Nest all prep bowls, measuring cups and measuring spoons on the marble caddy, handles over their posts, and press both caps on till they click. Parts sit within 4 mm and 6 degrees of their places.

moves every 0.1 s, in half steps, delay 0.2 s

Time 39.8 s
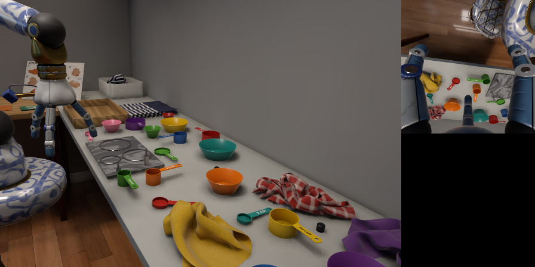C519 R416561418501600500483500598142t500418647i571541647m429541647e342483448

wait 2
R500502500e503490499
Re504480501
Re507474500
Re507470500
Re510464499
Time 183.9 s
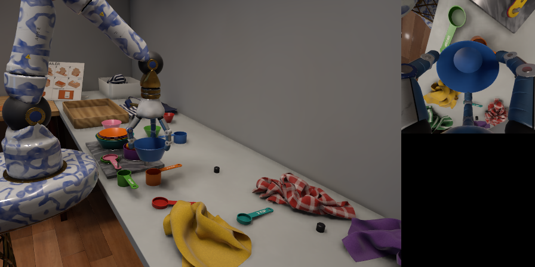C519 R463580471499600500586501552108t500437646i552530647m446531647e404468449

B500546500
B500548500
B499550500
B499551500
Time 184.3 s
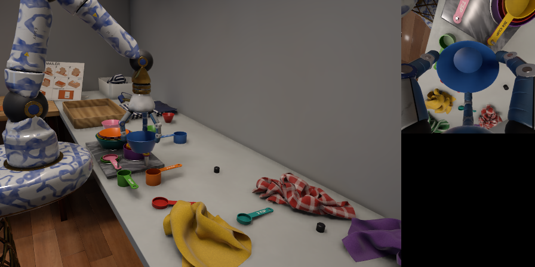C519 R452580487499600500586501552108t500437646i552530647m446531647e394468466

B500552500
B500552500
B499552500
B499551500
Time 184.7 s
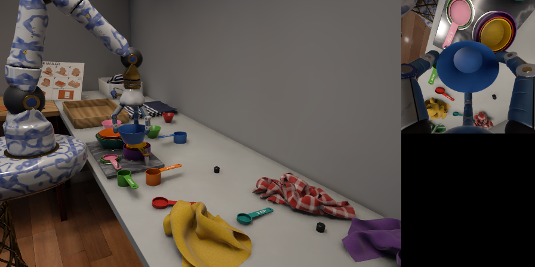C519 R440580507499600500586501552108t500437646i552530647m446531647e382468485

B500550500
B500548500
B500545500
B499541500
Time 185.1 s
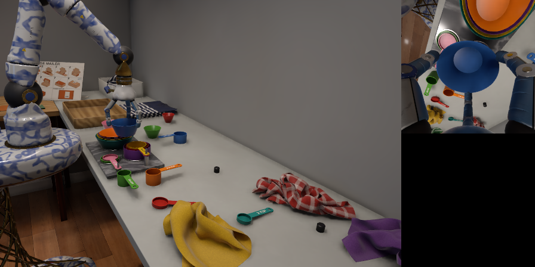C519 R429580526499600500586501552108t500437646i552530647m446531647e370468504

B499538500
B500535500
B500530500
B500525500
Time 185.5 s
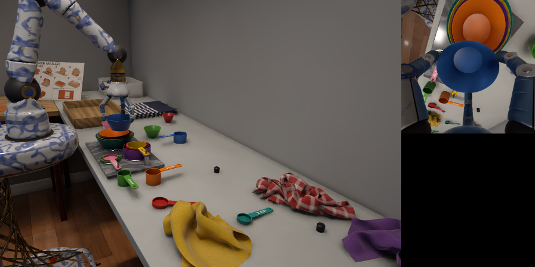C519 R419580541499600500586501552108t500437646i552530647m446531647e360468520

B500521500
B500516500
B500511500
B500506500
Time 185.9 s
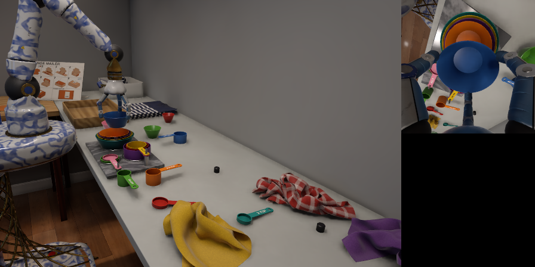C519 R414580549499600500586501552108t500437646i553530647m446531647e354468530

hold
Rt501506501i492496501
hold
hold
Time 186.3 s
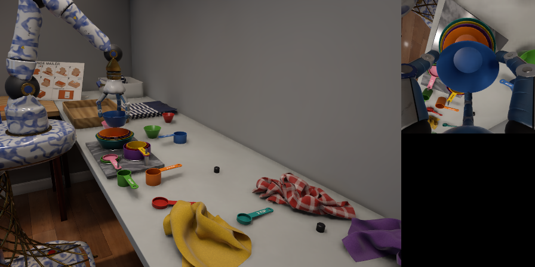C519 R412580552499600500586501552108t500437646i553530647m446531647e352468533

R493514500
R487530501
R492540502
R497544501
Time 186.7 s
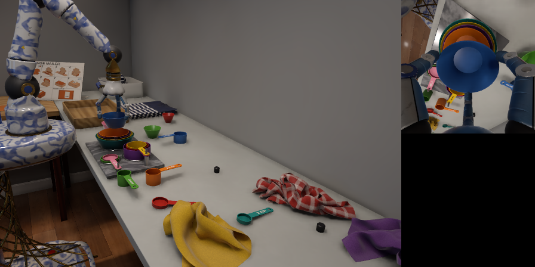C519 R411582552499600500586501552108t500437647i553530647m446531647e352468533

R499548497
R499546497
R500540500
R500530500
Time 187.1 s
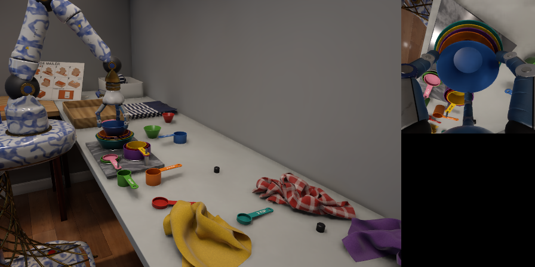C519 R411593552499600499586501552108t500437647i552530647m446531647e357470538

R500516500
hold
Ri493497500m508495501
hold
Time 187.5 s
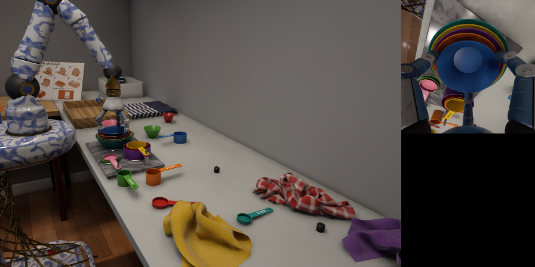C519 R410598552499600500586501552108t500437647i552530647m446531647e362472542

Rt500497500i503502500m497502500
Ri505502499m496502499
Rt500496499m496503499
Ri504502499m496502499
R500500500t500501500i502501500m499501500
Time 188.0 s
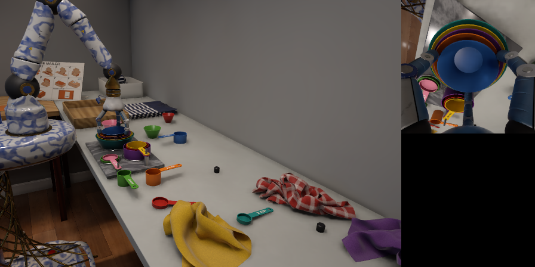C519 R410598552499600500586501552114t500435647i555532647m444533646e362472541

Rt500503500
Rm500500501
Rt500502500i501501500
Rm499500500
Rt500501500m498501500
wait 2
R495482511500496500500t500491500i504503500m497501500
R490464529500490500500t500489500i506504500m496502500
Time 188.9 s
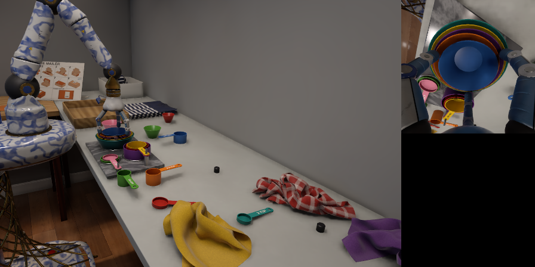C519 R410598552499600500586501552118t500437646i559534646m440535647e362472542

R477470564500480500500i505503500
R464484598500470500500
R459494617500462500500
R455500622502460501500
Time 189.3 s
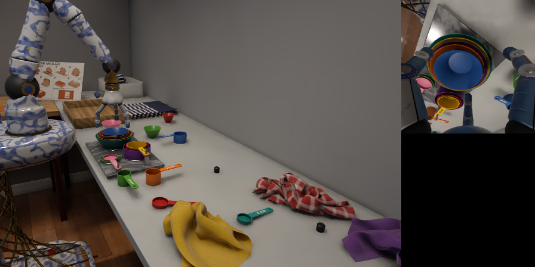C519 R407593562500600499579501561132t500426646i564537646m436537647e357470541

R457500623502460501500
R457500623502460501500
R457502620502462501500
R460506608502466501500
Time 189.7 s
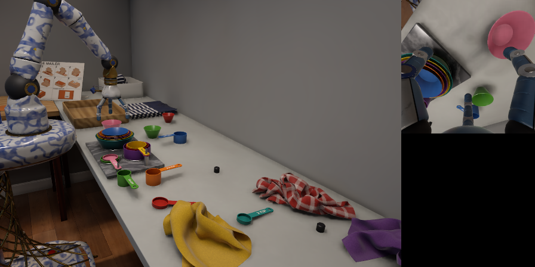C519 R397592589500600499557501582133t500426646i564537646m435537647e355473549

R471514577503474499500
R484520547503484499500e498516532
R494512520e498510518
hold
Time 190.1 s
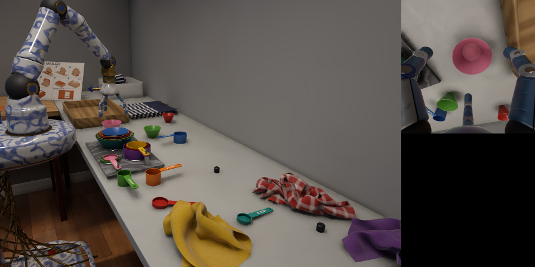C519 R390594610500600499537501593133t500426646i564537646m435537647e355477560

R501500498502500501500
hold
R500500500
R500504500t500505500i497498500m503499500
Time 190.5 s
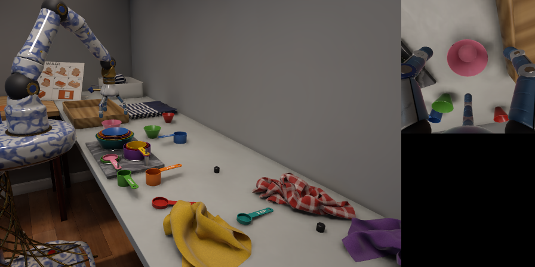C519 R390595611500600500536500593133t500426646i564537646m435537647e354479562

R501526498t500508500i495497500m504497500
R504550498t500507500m504497500
R504556498t500503500i495497500m504497500
R501548498i495497500m504498500
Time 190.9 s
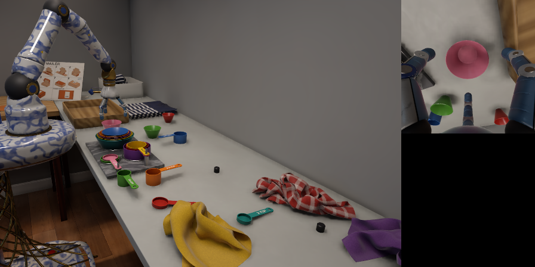C519 R390599611500600500536500593124t500431646i561535646m439535647e355480564

R498528499i495497500m504498500
Rt500502500i495497500m505498500
Rt500503500i495497500m504498500
Rt500504500i495497500m504498500
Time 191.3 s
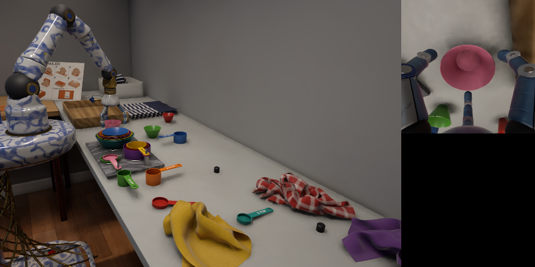C519 R390608611500600499536501593115t500433646i555532646m443533647e358484569

Rt500504500i495497500m504497500
Rt500504500i495497500m504497500
Rt500504500i495497500m505497500
Rt500504500i495497500m505498500
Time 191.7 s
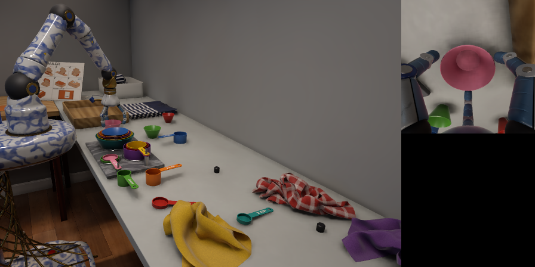C519 R390608611500600500536500593104t500437646i550529646m448530647e358484569

Rt500504500i495497500m505498500
Rt500504500i499500500m500501500
Rt500501500i497499500m503499500
Rt500504501i492496500m508496500
Rm509495500
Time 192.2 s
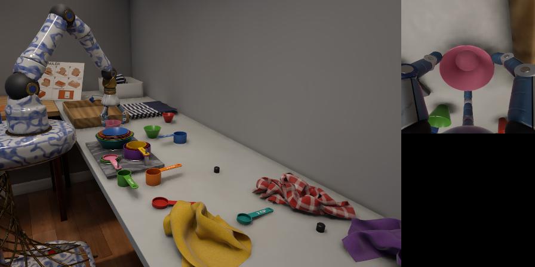C519 R390608611500600500536500593097t500442646i547527646m450529646e358484569

Rt500506500i491495500m509495500
hold
hold
R500476500
R502446497
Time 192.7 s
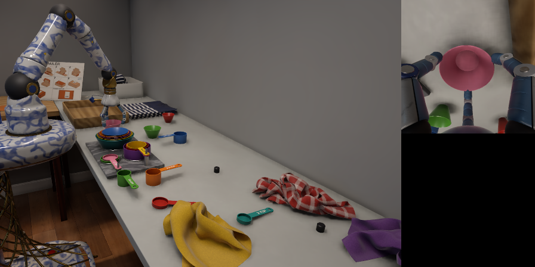C519 R390608611500600500536500593095t500442646i546526646m451528646e358484569

R507416483500504500500
R513398466500510500500
R523404436500520500500
R531424410499530502500
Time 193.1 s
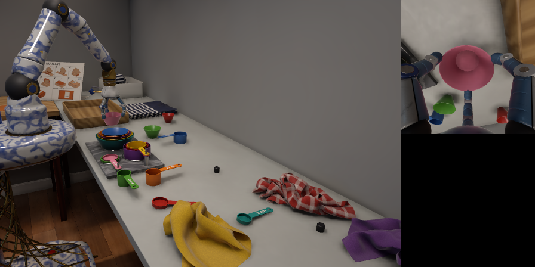C519 R391594608500600500538500593095t500442646i546526646m451528646e356479562

R540452392499536502500
R542476382497538501500
R543490377497538501500
R544498376497538501500
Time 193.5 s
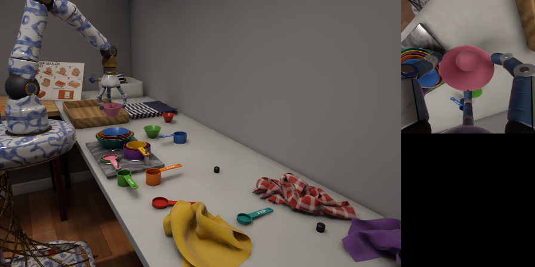C519 R398580588500600501558499581095t500442646i546526646m451528646e351470544

R543500380496538502500
R538500391496536502500
R529502416497528501500
R520500444498518499500
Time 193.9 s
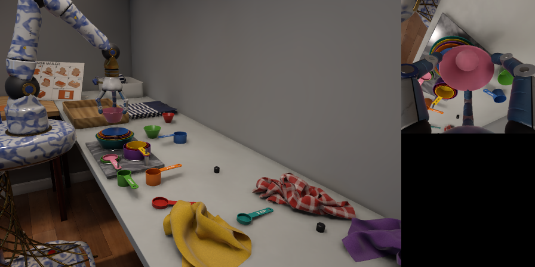C519 R407579562499600500579501562095t500442646i546526646m451528646e350468534

R512500472
R504500491
hold
R500500500498502499500
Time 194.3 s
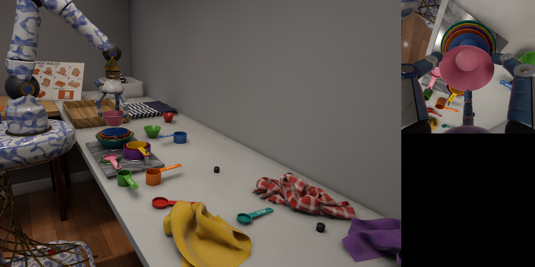C519 R411580552499600500585501553095t500442646i546526646m451528646e351467531

hold
hold
R496514502
R494530506501500503500
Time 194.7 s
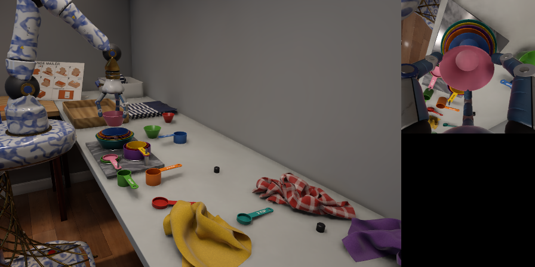C519 R411580552499600499585501552095t500442646i546526646m451528646e351467531

R497538505
R499542502
R498544499
R500544500e523512530
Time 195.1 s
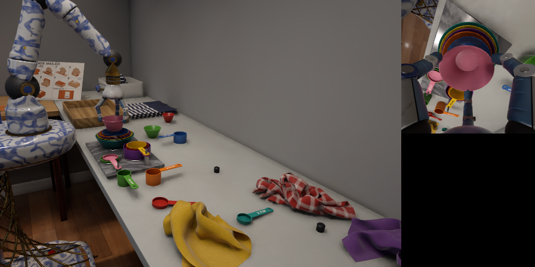C519 R410587552498600500585502552095t500442646i546526646m451528646e354468534

R501538498
R500528500
R498514499
hold
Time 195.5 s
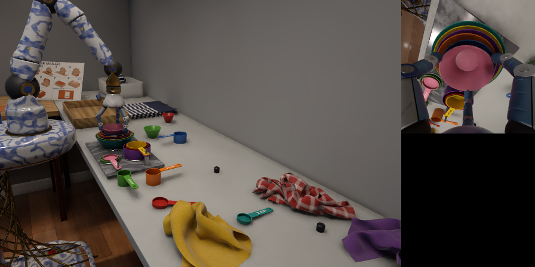C519 R410596552498600499585502552095t500442646i546526646m451528646e360471540

hold
hold
R503500502
hold
R503500502
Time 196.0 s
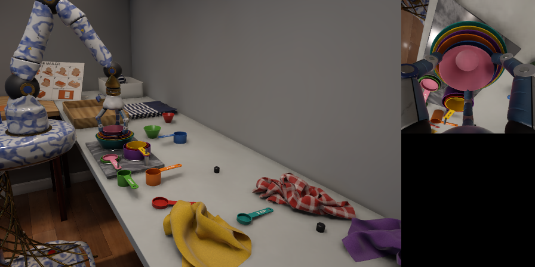C519 R410597552498600500585502552095t500442646i546526646m451528646e361472541

hold
hold
hold
Rt500497500i504502500m496502500
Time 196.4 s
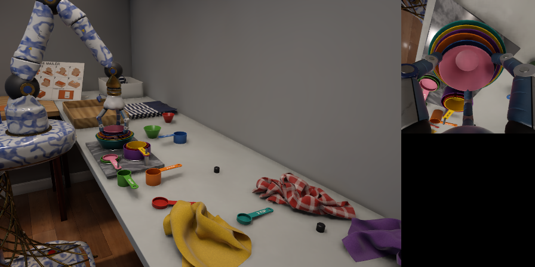C519 R411597553498600500585502552095t500442646i546526646m451528646e361472542

Rt500496500
Rt500495500i504502500
Rt500497500i504502500m496502500
Rt500501500i503502500m497502500
Rt500504500i503502500
Ri502502500m498502500
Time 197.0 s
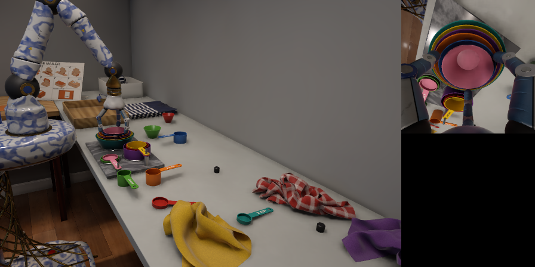C519 R411597553498600500585502552106t500438646i551529647m446531647e361472542

hold
Ri501501500m498501500
Rt500501500
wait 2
R498484499
R503472499
R513476506
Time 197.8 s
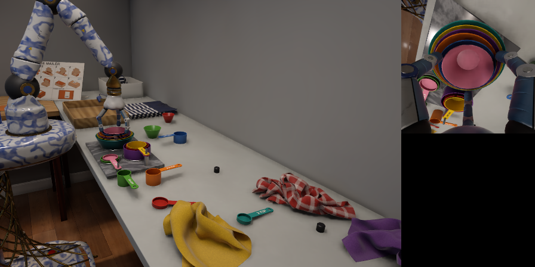C519 R411596553498600500585502552107t500442646i553531647m444532647e361472542

R524488514
R528500516
R526508515
R515518510
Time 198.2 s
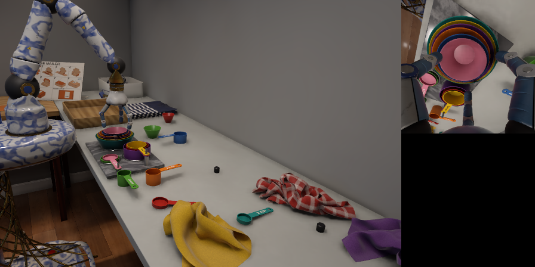C519 R414592554498600500585502552107t500442646i553531647m444532647e360471541

R503526502
R495526497
R493522496
R492512494
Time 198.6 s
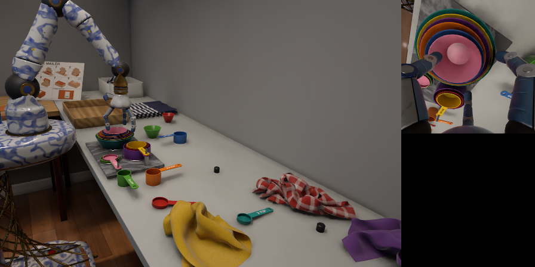C519 R417597556498600499585502552107t500442646i553531647m444532647e364474545

R492502494
R493498496
R495500497
hold
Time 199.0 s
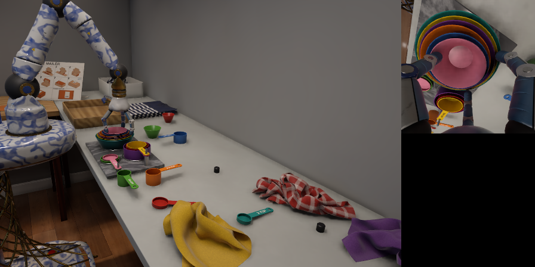C519 R415599555498600500585502552106t500442646i553531647m444532647e365474545

hold
hold
R502480501t500490500i505503500m498501500
R505462503i506504500m497502500
R507464507501498498500i505503500
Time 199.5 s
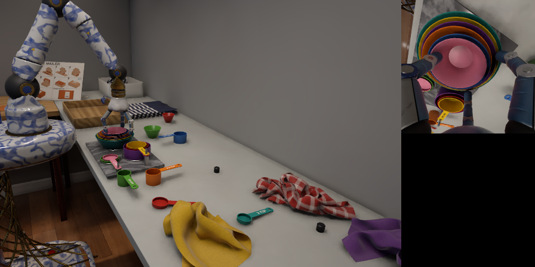C519 R415599555498600500585502552106t500442646i553531647m444532647e365474544

R512474515500496500500
R526484537500494500500t500499500
R543492558500490500500
R557498576500486500500
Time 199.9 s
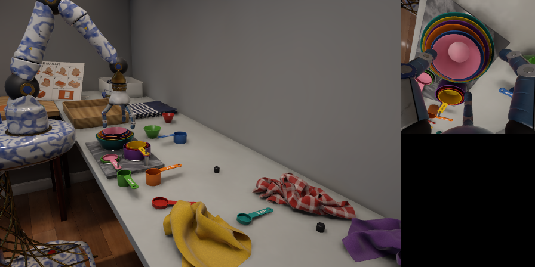C519 R416592556498600500585501553119t500433646i558534647m441534647e362472542

R565500586501484498500
R567502590504484498500
R567502590504484498500e541548554
R563506585501484498500e540552553
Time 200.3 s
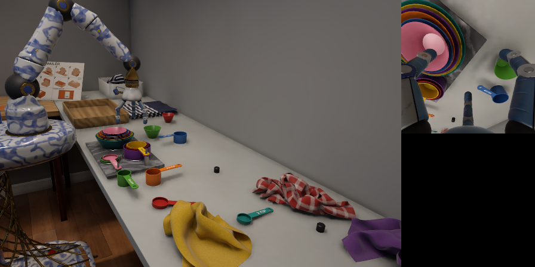C519 R428591572498600499579502561120t500432646i558534647m441534647e369478551

R556510578501486498500
R540518553502492497500
R521522526502496497500
R508514510
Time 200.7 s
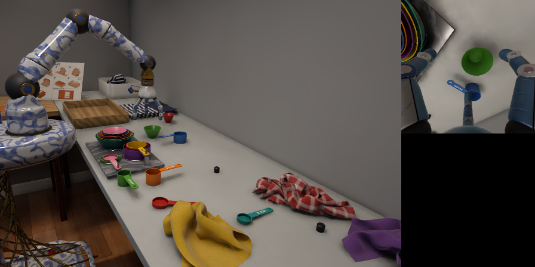C519 R442592591499600499572502570120t500432646i558534647m441534647e378490562

R503504502
hold
hold
R501514498t500504500i498499500m502499500
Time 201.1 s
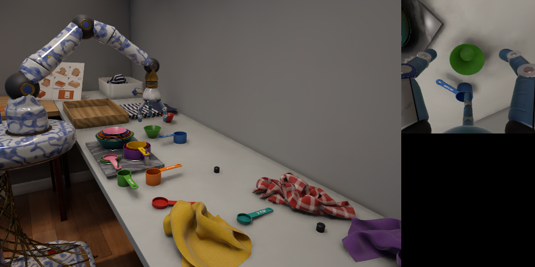C519 R445595595500600500570500571120t500432646i558534647m441534647e381493565

R504530498t500506500i496498500m504498500
R504544498
R502548497i496498500m504498500
R502540497i496498500m504497500
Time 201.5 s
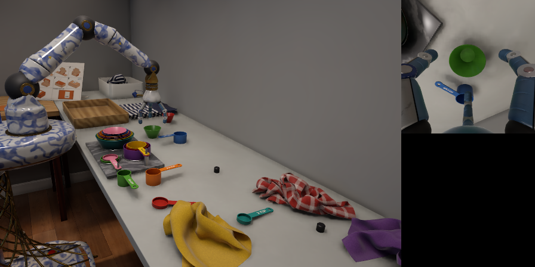C519 R445598594500600500570500571115t500435646i557533647m442533647e382495565

R501528498t500501500i496497500m504497500
R500514500t500502500i496497500m504497500
Rt500503500i496497500m505498500
R500500500t500504500i496498500m505498500
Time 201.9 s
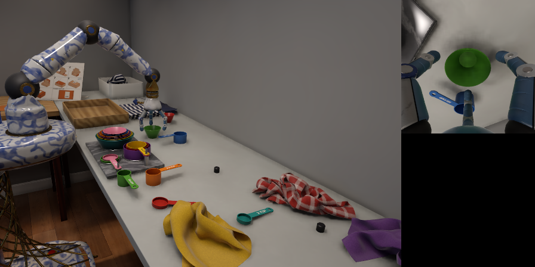C519 R446607594500600500570500571106t500438646i552531647m447530647e385499567

Ri496498500m505498500
Rt500503500i496498500m504497500
Rt500503500i496498500m504497500
Rt500504500i496498500m504497500
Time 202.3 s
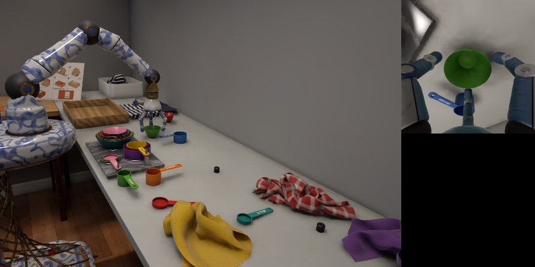C519 R446608594500600500570500571097t500442646i548528647m452528647e385499567

Rt500504500i496497500m504498500
Rt500504500i496497500m504498500
Rt500504500i496497500m504498500
Rt500505500i500501500m501500500
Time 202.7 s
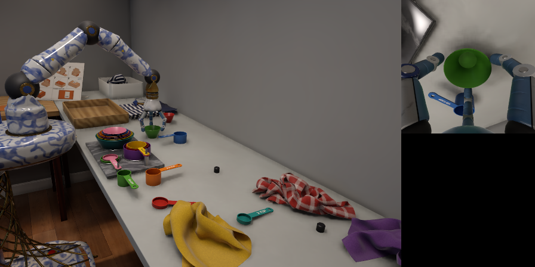C519 R446608594500600500570500571087t500446646i544525647m457525647e385499567

Rt500503500i496498500m504498500
Rt500505500i492496499m507496499
Ri492495499
Rt500505500i492495499m508495499
hold
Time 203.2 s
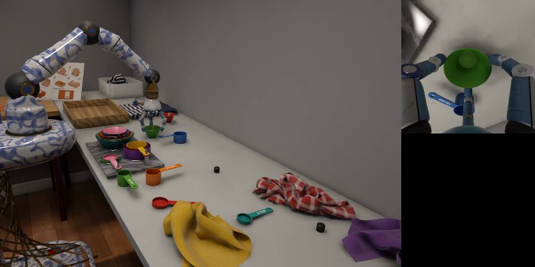C519 R446608594500600500570500571083t500448646i542524647m458524647e385499567

hold
R500478500m507497499
R498452499
R491422492
R484402480500502500500
